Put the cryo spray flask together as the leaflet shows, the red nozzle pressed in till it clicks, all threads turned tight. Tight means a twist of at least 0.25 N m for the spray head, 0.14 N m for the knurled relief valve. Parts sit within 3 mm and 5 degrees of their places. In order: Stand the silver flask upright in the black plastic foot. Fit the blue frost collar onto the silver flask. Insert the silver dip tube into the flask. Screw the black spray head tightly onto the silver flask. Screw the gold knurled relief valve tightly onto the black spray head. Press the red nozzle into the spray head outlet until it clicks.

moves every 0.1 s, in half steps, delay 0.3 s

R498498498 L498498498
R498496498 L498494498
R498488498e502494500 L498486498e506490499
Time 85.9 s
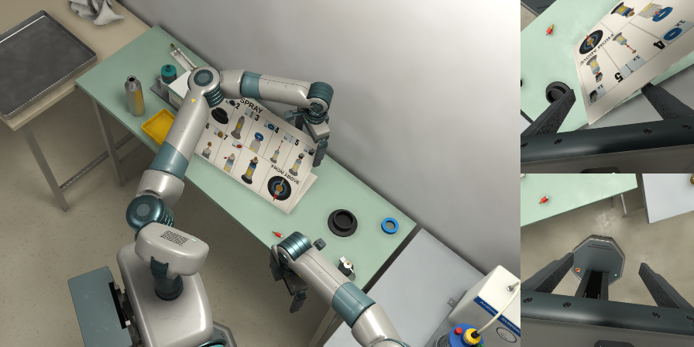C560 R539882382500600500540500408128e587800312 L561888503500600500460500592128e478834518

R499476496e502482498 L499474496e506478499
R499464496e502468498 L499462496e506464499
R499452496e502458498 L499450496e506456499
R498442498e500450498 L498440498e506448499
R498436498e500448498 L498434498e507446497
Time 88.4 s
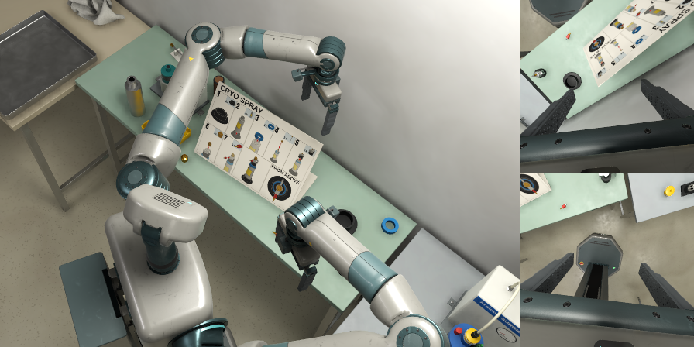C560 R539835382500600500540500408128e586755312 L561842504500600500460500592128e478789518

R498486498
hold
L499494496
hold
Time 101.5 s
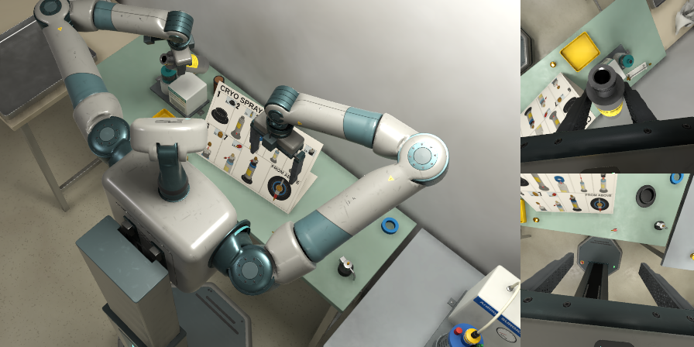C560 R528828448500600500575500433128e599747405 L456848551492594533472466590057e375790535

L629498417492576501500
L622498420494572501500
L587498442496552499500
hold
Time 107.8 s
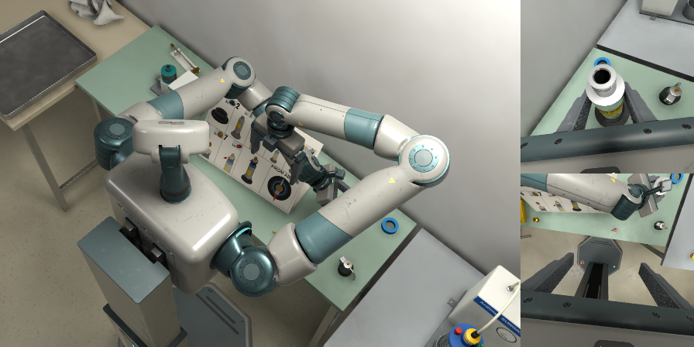C560 R528828448500600500575500433128e599747405 L601909462569572491488500401057e498823519

hold
hold
hold
L498498500500500500521
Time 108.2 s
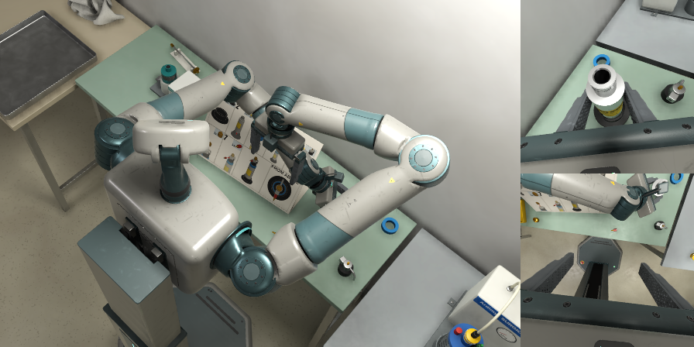C560 R528828448500600500575500433128e599747405 L601912462569572491487500401057e498826518

hold
hold
hold
L490492501
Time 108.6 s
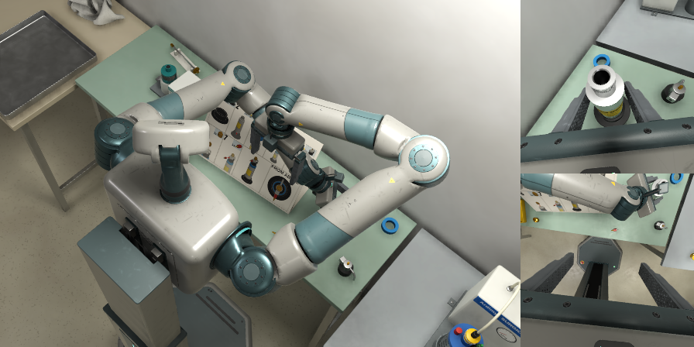C560 R528828448500600500575500433128e599747405 L601912462569572491487500401078e498826518

L480480501
L461458505
L438434507
L420414511498498500500
L409404515496496501500
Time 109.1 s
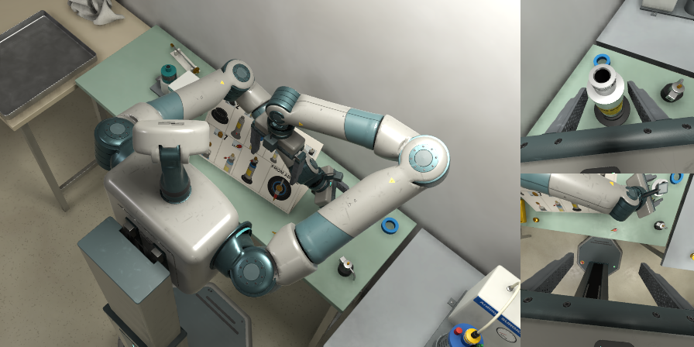C560 R528828448500600500575500433128e599747405 L600911462569572491487500401078e497825518

L409398525487484506500
L419396543474466514500
L427396558461448521500e430432551
L436394568454436524500
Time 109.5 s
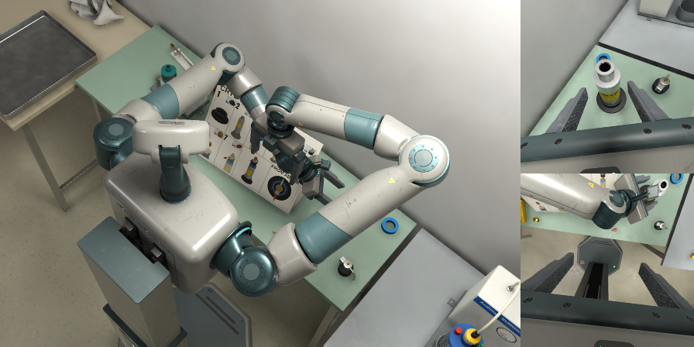C560 R528828448500600500575500433128e599747405 L585895465569572492491498400078e487814529

R506496499500502500460 L437398574452430525460
R520490501500504500460 L436400580452424523460
R550482503500510500465 L431412585452420523460
R582474506500516500500 L428426591454418524488
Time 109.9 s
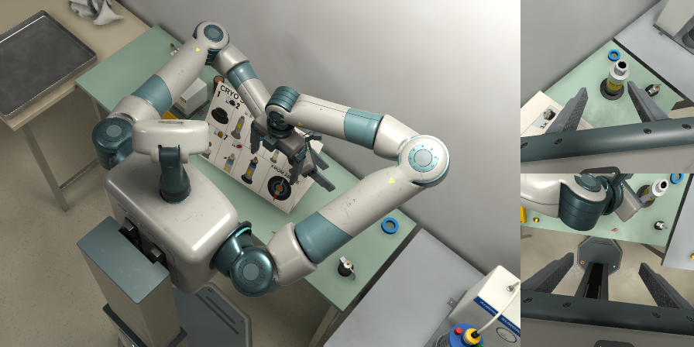C560 R528828448500600500575500433128e599747405 L575880474563578495519478404078e478806535

R610476508500522500500e546524420 L424442596456416522500
R628488510500526500500 L421460604459416520500
R634510511500530498500 L416474609463414519500
R630536510500530498500 L413488613465414519500
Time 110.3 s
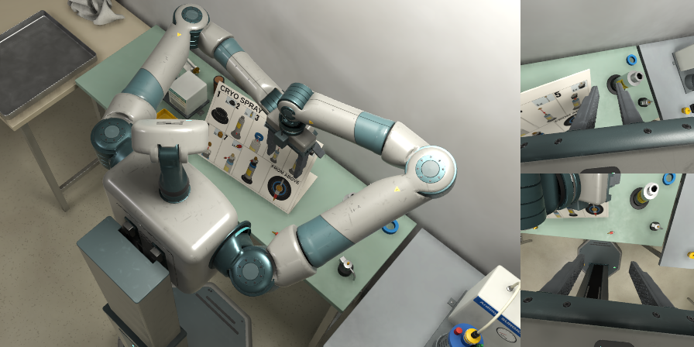C560 R540824450499600500569500428084e605750395 L562865491552585500567459437033e462795543

R620562511500530498500e539560451 L411496615469414518500e415492518
R606586509500528498500e536564463 L411500617471414516500
R596600508500528498500e532570472 L409500616474414514500
R588608506500526498500e529574480 L409500616476412515500
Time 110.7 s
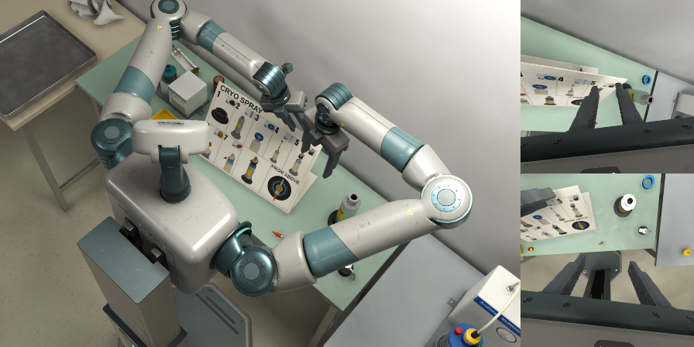C560 R559827451499600500558500418084e611755386 L550862507543590504589459480033e450794546

R586610506500526498500e525570481 L409498614480410513500
R584612506500526498500 L411498615482410512500
R570592504500522498500 L426500594488426510500
R544558502 L453500558493454507500
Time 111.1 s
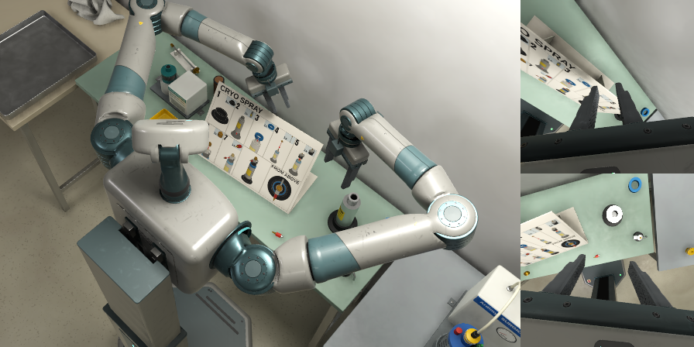C560 R576844453499600499544500410084e617767380 L535862527532594508589467532033e435793548

hold
hold
R498498498502500498500
L498498498
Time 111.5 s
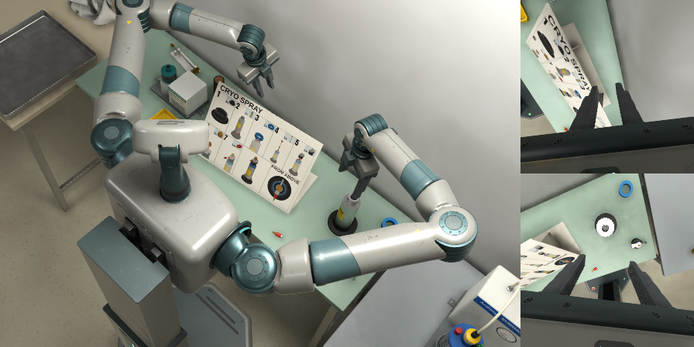C560 R586858454499600499533499406084e620776377 L525862541523597512571475566033e426793549

hold
hold
hold
hold
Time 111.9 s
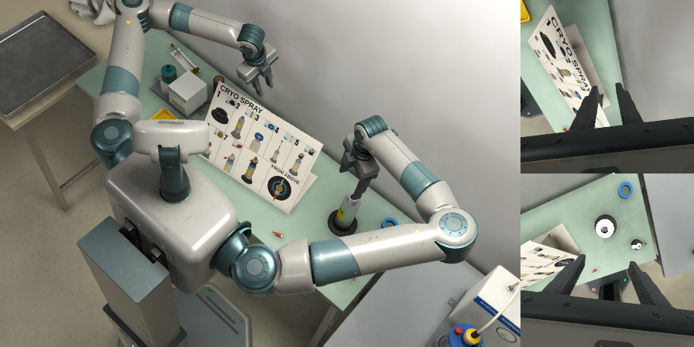C560 R587858454500600500533500406084e620777377 L524862542522597512571475566033e425793549

R496496497 L500498498
hold
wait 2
R526536500500508500500 L471500536498470502500
R554572504500516500500 L441500574493440503500e466500499
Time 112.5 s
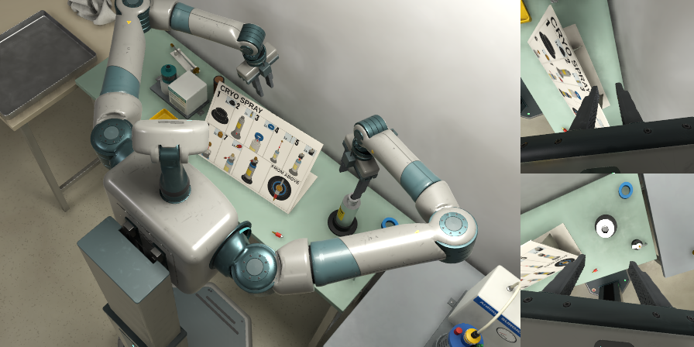C560 R586858454500600500533500406084e620777377 L524862542522597512571475566033e426793549

R576602505500524500500 L419500604493418505500e458496498
R584610506500526500500 L413498613493410505500e458496498
R586612506500526498500 L411498615495408505500e464498497
R586612504500526498500 L411496617499408504500e466502497
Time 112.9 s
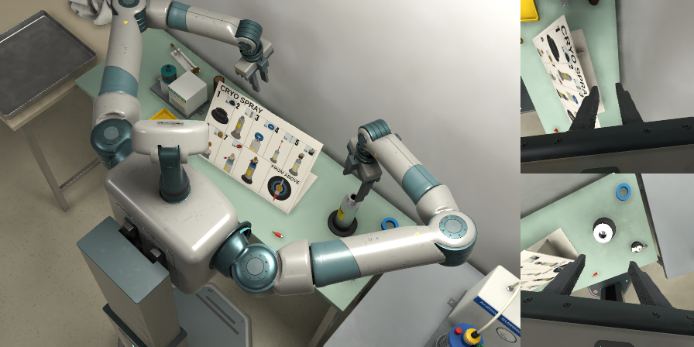C560 R592865455500600500528500404084e620780376 L519863549519597514556478579033e423793549

R586612504500526498500 L409498614504408503500e474498496
R586610506502526498500e502562516 L409498614506408503500e486494498
R584612506502524498500 L412506611508406501500e486502498
R586610506502524498500 L416514609510406499500
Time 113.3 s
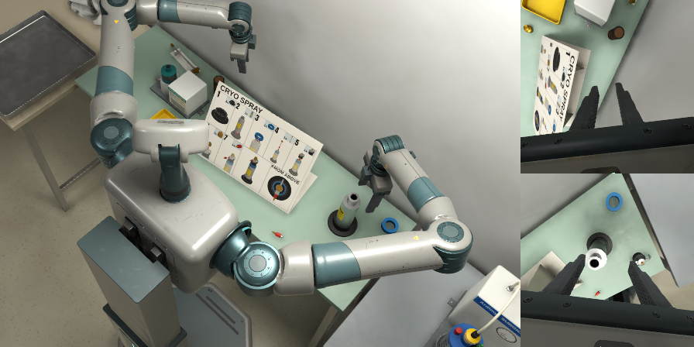C560 R608886457499600499511499401084e622793377 L503863571506598519502481598033e414792548

R586612506500524498500 L421534600514406498500
R586612506500526498500 L428550591516406498500
R584610508500526498500 L436572580521406497500
R580604507502524498500 L444590569523406495500
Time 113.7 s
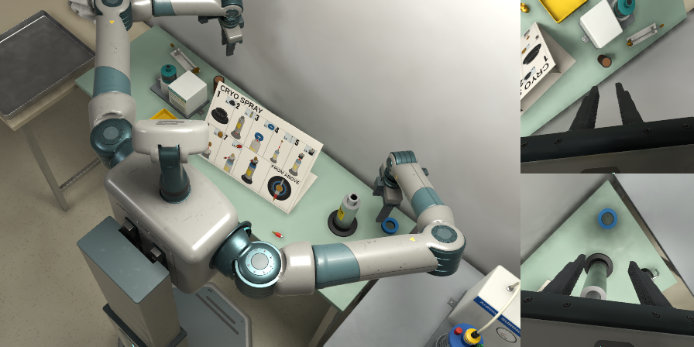C560 R620903458499600500499500400084e622800378 L490865587496597523457478587033e411792547

R566584505502520498500 L451606558525408493500e538554505
R548560503502514498500e485544534 L456616552527412492500e542558506
R526534502 L459620549531414492500
L459622547534414491500
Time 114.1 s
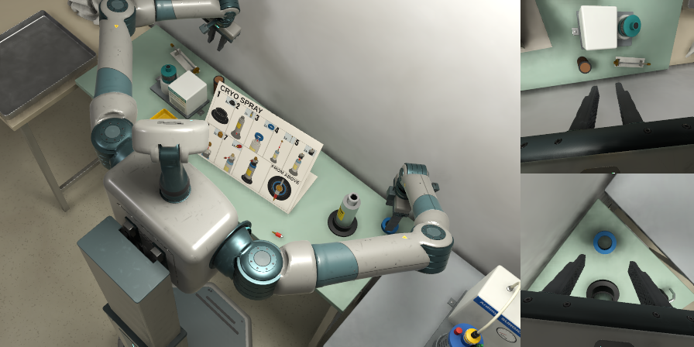C560 R634921459499600499485499401084e620813384 L480877601483595527418471549033e413798548

L459624545536414489500
L459624545538416489500
L464620543538420487500e567584485
L464612539538428487500e569582484
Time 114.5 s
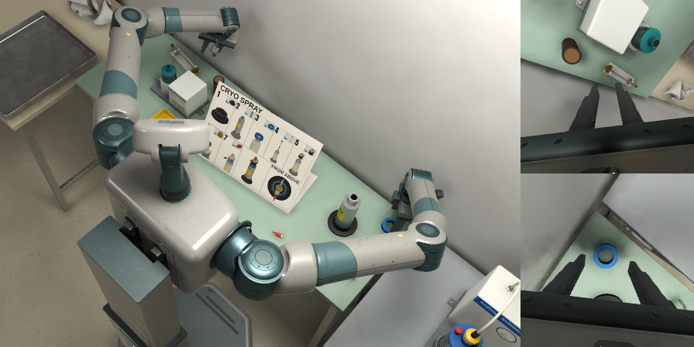C560 R639928460499600500480500402084e619818387 L473898610472591532404471498033e419809548

L471588530532444490500e563568483
L481560522525460493500
L490532511515478496500
hold
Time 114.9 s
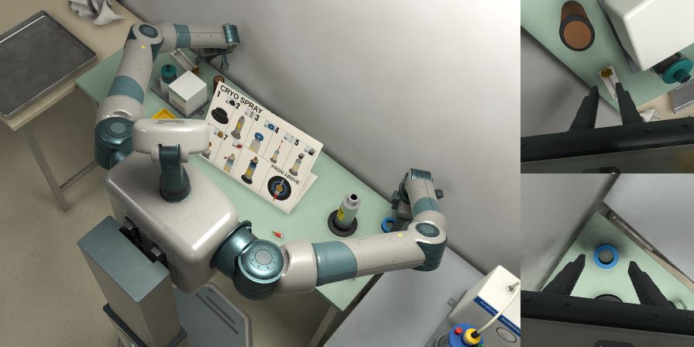C560 R639928460500600500480500402084e619818387 L466918617462586535415483451033e429822546

hold
hold
hold
hold
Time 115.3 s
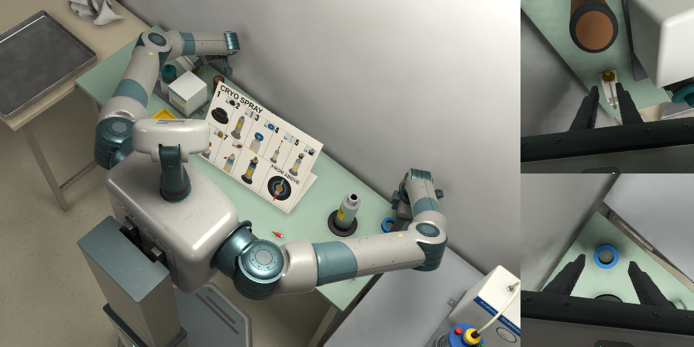C560 R639928460500600500480500402084e619818387 L465924620459583537422489438033e434828545

hold
hold
L498494498
hold
L498496498
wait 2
R498510500500502500500
